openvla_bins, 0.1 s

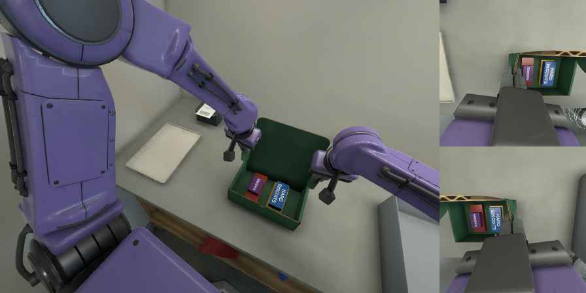R 290 84 559, 12 37 92, 94 25 -23, 7. L 87 2 633, 21 40 89, 80 45 -40, 7. Base. Head 34 49. Camera 662, 0 -66 -75

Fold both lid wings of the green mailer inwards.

127 127 128 129 137 135 22 130 128 128 129 120 120 22 128 128 128 128 128
